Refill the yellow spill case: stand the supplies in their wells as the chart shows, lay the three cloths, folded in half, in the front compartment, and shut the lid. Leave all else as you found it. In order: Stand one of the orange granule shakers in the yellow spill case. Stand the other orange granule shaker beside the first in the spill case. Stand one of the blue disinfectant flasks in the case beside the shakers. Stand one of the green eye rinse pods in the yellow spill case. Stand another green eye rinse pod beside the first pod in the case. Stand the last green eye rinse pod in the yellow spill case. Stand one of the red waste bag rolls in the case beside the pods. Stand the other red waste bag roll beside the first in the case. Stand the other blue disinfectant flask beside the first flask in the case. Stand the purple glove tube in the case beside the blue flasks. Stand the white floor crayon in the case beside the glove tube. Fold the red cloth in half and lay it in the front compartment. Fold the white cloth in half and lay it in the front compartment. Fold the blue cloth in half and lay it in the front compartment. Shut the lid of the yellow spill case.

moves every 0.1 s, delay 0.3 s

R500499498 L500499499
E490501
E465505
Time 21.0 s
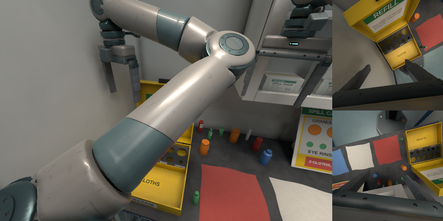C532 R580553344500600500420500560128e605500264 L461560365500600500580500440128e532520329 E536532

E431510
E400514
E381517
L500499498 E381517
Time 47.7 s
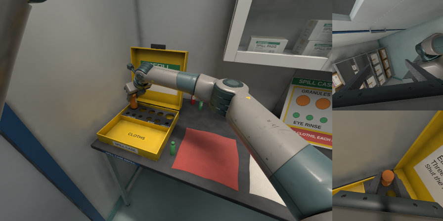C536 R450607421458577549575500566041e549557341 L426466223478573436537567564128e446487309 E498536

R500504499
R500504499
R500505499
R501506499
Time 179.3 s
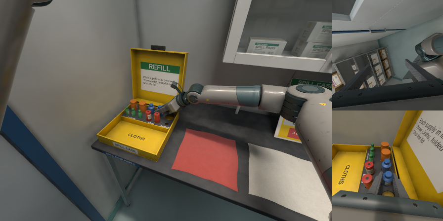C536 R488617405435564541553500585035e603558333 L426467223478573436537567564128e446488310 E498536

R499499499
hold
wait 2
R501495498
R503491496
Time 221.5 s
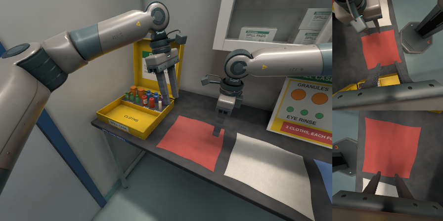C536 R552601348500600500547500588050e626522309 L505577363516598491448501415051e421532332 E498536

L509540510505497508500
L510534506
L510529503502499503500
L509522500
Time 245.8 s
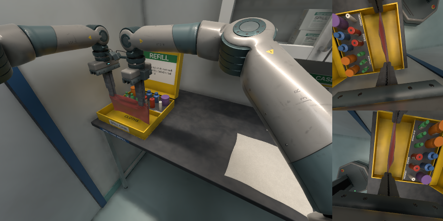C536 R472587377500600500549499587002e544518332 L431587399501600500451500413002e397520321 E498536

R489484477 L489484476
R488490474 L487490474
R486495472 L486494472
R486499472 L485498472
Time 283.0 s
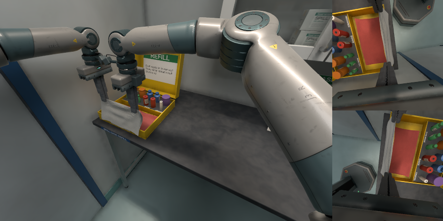C536 R467591368500600500550500587002e545518332 L427591391500600500451500413002e387523316 E498536

R509511513 L509510513
R509511513 L509511513
R509511513 L509511513
R509512512 L509512513
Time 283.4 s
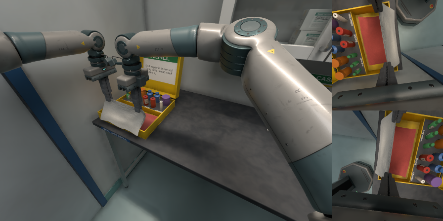C536 R470593372500600500550500587002e546520333 L429593395500600500450500413002e390525319 E498536

R509513512 L508512513
R509513512 L509512512
R509512512 L508512512
R509512512 L508512512
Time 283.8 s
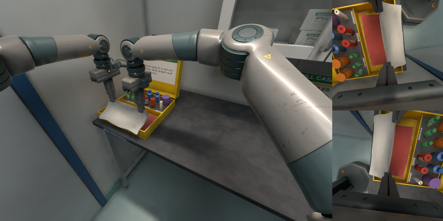C536 R472597376500600500550500587002e546523334 L432597399500600500451500413002e395527322 E498536

R508513512 L508512512
R508513512 L508513511
R508513511 L508514511
R508513511 L508514511
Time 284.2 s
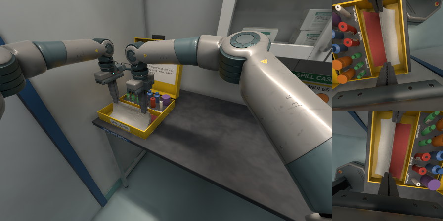C536 R474602381500600500550500587002e547526335 L434601403500600500451500413002e399531325 E498536

R508514511 L508514511
R508514511 L508514511
R508514510 L507514510
R507515510 L507514510
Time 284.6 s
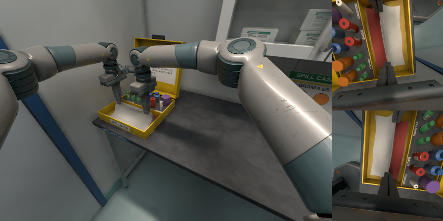C536 R477607385500600500550500587002e547531337 L437607408500600500451500413002e405535329 E498536

R507515509 L507515509
R506515508 L506514508
R506513507 L505514507
R505512506 L505512506
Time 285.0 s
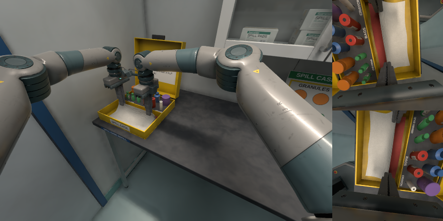C536 R479612388500600500550500587002e547534338 L439611411500600500450500413002e410539331 E498536

R504510505 L504510505
R504507504 L503507503
R503505502 L503505502
R502503501
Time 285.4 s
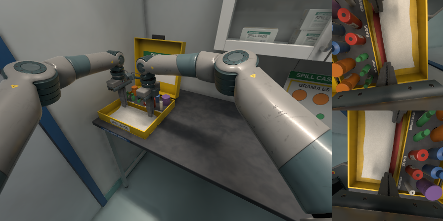C536 R480616391500600500550500587002e547537338 L440616414500600500451500413002e414543333 E498536

hold
hold
hold
hold
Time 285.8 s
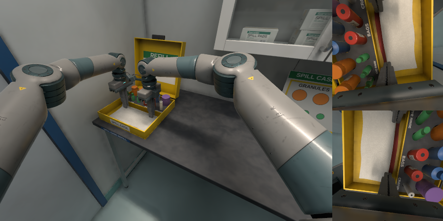C536 R481618392500600500550500587002e547538338 L441618415500600500451500413002e415544333 E498536

hold
L500499498
hold
R500499498
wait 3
R501499499500500500512 L500499498500500500512
hold
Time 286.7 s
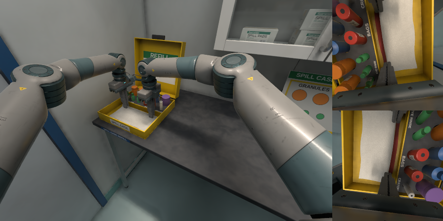C536 R481618392500600500550500587002e547539338 L441618415500600500451500413002e415544333 E498536

hold
hold
hold
hold
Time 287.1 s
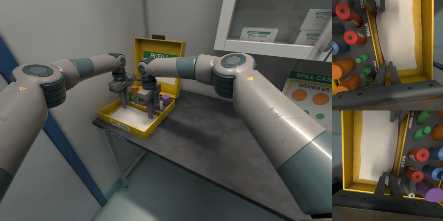C536 R481618392500600500550500587014e547539338 L441618415500600500451500413014e415544333 E498536

R501498500 L502498499
R502497501 L502496501
R503495503 L503494502
R504493504 L504493503
R504490504 L504490503
R503487503 L504487503
R502483502 L503483502
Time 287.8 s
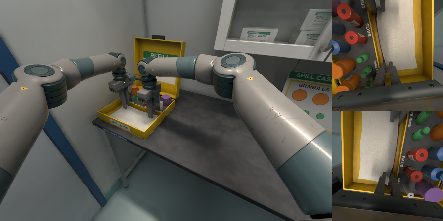C536 R481617393500600500550500587014e547538338 L441617416500600500451500413014e417544334 E498536

R502479500 L502480500
R501476498 L501477496
R501474495 L501473494
R501472491e498483496 L500472490
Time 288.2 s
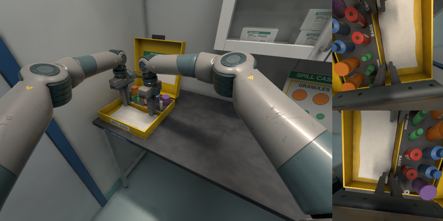C536 R482614394500600500550500587014e546537338 L442614417500600500451500413014e420543334 E498536

R500471488e501482495 L499470487
R500468486 L499468485
R501467484500500500503 L500467483500500500503
R507471482 L508471482
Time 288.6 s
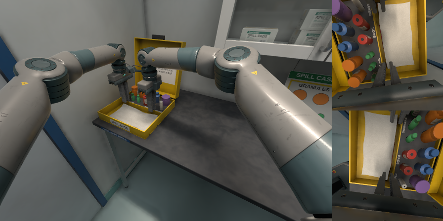C536 R482606393500600500550500587014e547531336 L442606416500600500451500413014e418537333 E498536

R516478480499500500507 L516477480500500500504
R527486479 L527486478e500484496
R535493478499500500504 L535492477500500501504
R540496476 L539497476
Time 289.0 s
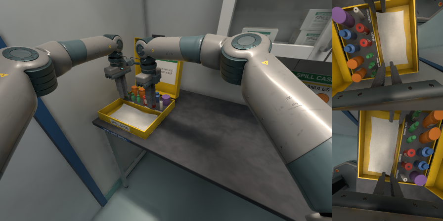C536 R482597389500600501550500587017e549526335 L442597412500600501451501413017e414532330 E498536

R542498475500500500504 L541498475499500500504
R542499475 L541499475
R541499475500500500505 L542499475500500499505
R541500475 L542499475500500500500
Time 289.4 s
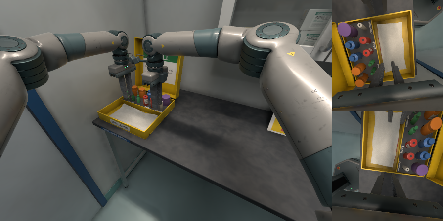C536 R491594383500600500550500587025e561521334 L451594405499600501451500413025e413526328 E498536

R542499475499500500504e544494489 L542499475500500500504
R542499476e543494487 L542499475
R542499476499500500503 L541500475500500500503
R542501476 L541501475
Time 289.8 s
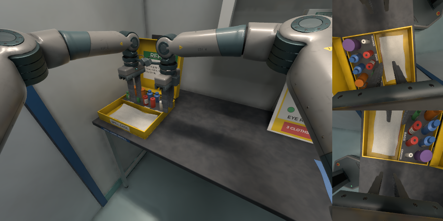C536 R504594375500600501550499587034e577518331 L464594398500600501451500413034e414524328 E498536

R541502476 L541502475
R541504476 L541503476
R541505476500499500503 L541505476499499499503
R540506477 L540506477
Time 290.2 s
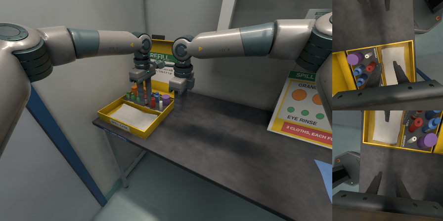C536 R518594367500600500550500587041e594516325 L478594390499600501451500413041e420521328 E498536

R539506478 L538506477
R537506479e534505483 L536506478
R535505480499499500503e532504482 L534506479500500500503
R532505481 L532505480
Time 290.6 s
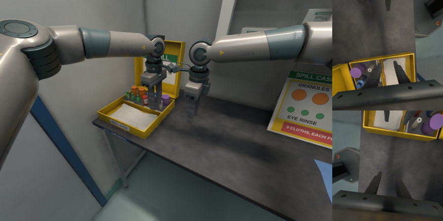C536 R529596361499600500549500587044e604517321 L489596384499600500451500413044e424520329 E498536

R530505483 L530505482
R528504484 L527504483500499500500
R526503486500500499500 L525504485
R523503487 L522503486
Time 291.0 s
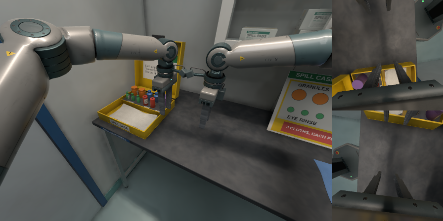C536 R541598355499600500548500588047e615518315 L500598377499600500451500413047e431520330 E498536

R520503488500499499503 L520503487500500499503
R517503489 L517503488500500499500
R515502490 L515502489
R513501491 L513502491
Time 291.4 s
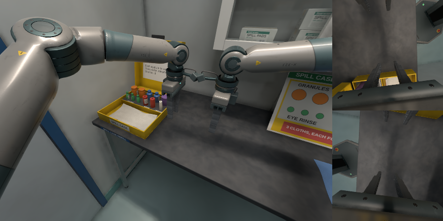C536 R550600350499600500548500588049e625520309 L509600372499600500452499412047e437519330 E498536

R511501493 L511501493
R509501494 L508501494
R506500495 L506500495
hold
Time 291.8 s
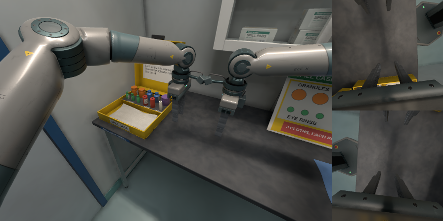C536 R555601347500600500547500588050e629522306 L515601369500600500452500412050e440519330 E498536

R501499498
hold
hold
hold
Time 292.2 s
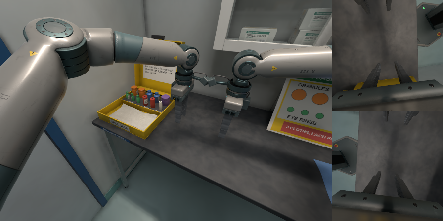C536 R557601346500600500547500588050e630522305 L517601368500600500452500412050e442520330 E498536

hold
R498499499 L498499500
hold
hold
L498500499
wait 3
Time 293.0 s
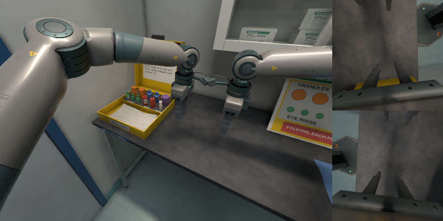C536 R557601346500600500547500588050e630522305 L516601368500600500452500412050e442520330 E498536

hold
B498497500
B494491500
B490484500
B486477500
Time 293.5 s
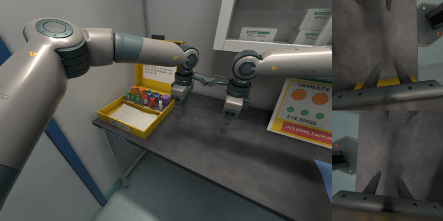C536 R557601346500600500547500588050e630522305 L516601368500600500452500412050e441520330 E498536

B482470500
B478464500
B474459500
B471455500
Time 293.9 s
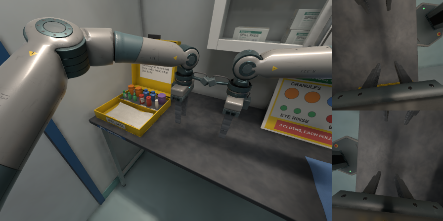C536 R557601346500600500547500588050e631522304 L517601368500600500452500412050e442519330 E498536

B469451501
B467447500
B465443500
B463440500
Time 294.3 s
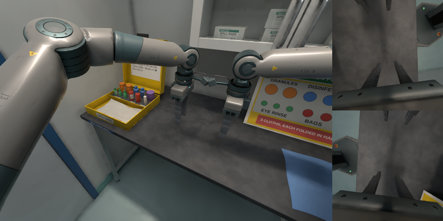C536 R557601346500600500547500588050e628522306 L517601368500600500452500412050e439520331 E498536

B462439500
B461438500
B461438500
B462438500
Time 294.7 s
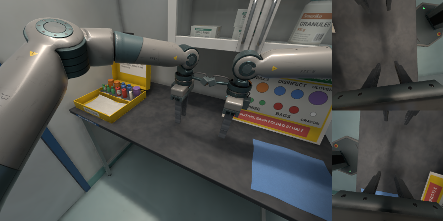C536 R557601346500600500547500588050e630522305 L516601368500600500452500412050e441520330 E498536

B462440500
B463442500
B465444500
R498498499 B468448500
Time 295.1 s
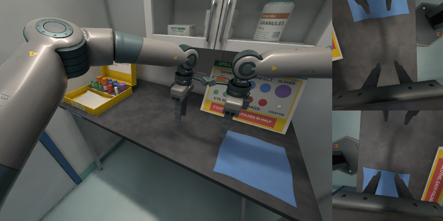C536 R557601346500600500547500588050e630522305 L516601368500600500452500412050e441520330 E498536

B470452500
B473456500
B476461500
B480467500
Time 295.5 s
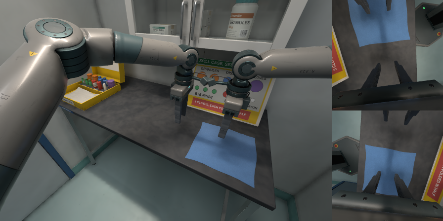C536 R557601347500600500547500588050e630522305 L516601368500600500452500412050e441520330 E498536

B483474500
B487480500
B491486500
B496493500
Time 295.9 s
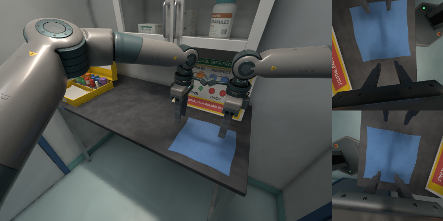C536 R557601347500600500547500588050e628522306 L516601368500600500452500412050e439520331 E498536

hold
hold
hold
L500498498
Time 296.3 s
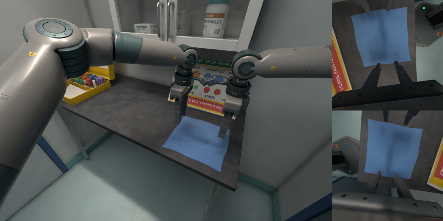C536 R557601347500600500547500588050e629522306 L516601368500600500452500412050e441520330 E498536

hold
hold
hold
L499500499
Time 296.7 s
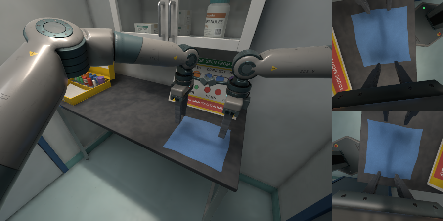C536 R557601346500600500547500588050e630522305 L516601368500600500452500412050e441520330 E498536

R499502499 L499502499
R500506499 L500506499
R501512499 L501511499
R501517499 L501517500
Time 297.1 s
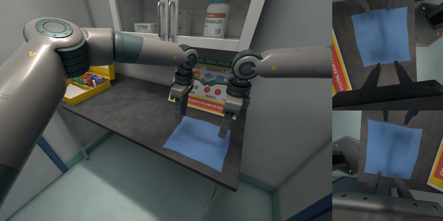C536 R557601346500600500547500588050e630522305 L516601368500600500452500412050e441520330 E498536

R502523500 L502522500
R502527500 L502527501
R502530500 L502530501
R503530500 L503531501
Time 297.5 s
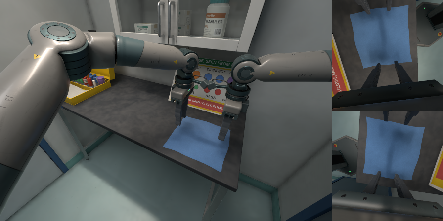C536 R558606347500600500547500588050e631525306 L517606368500600500452500412050e442522331 E498536

R502528500500501500500e501513505 L502528500
R502524499 L502525500
R501519499 L502519500
R500514499 L501515499
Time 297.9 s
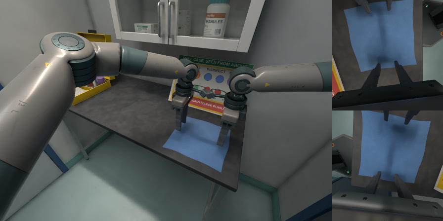C536 R558614347500600500547500588050e631529307 L518614369500600500452499412050e443526332 E498536

R500508499
hold
hold
hold
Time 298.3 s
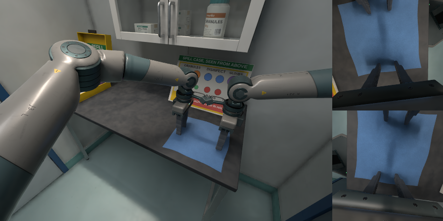C536 R559621347500600500548500588050e631532308 L519621369500600500452499412050e444531334 E498536

hold
R499500500 L499500500
R499501500 L499502500
R499502499 L499503499
R499502499 L499503499
R500502499 L499503499
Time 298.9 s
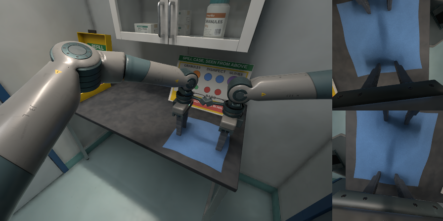C536 R559622347500600500548500588050e631532308 L519622369500600500452500412050e445531334 E498536

R500502499 L499504499
R500503499 L499503499
hold
L499502499
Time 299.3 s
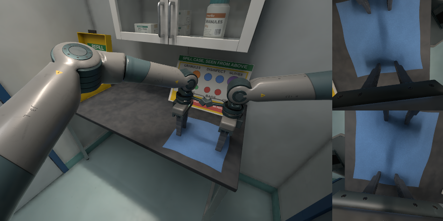C536 R559623347500600500548500588050e632533309 L519622369500600500452500412050e445532334 E498536

hold
R500502499
R500502499500500500496 L499503499500500500496
R500501499
R499501499500500500497 L499502499
hold
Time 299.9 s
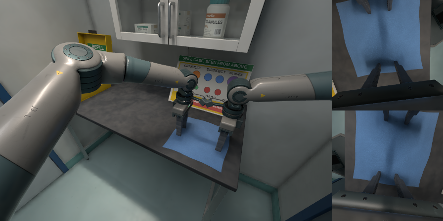C536 R559623347500600500548500588050e632533309 L519622370500600500452500412050e445532334 E498536

R499502499500500500497 L499502498500501499495
hold
R500501499500500500495 L499502498500500500495
hold
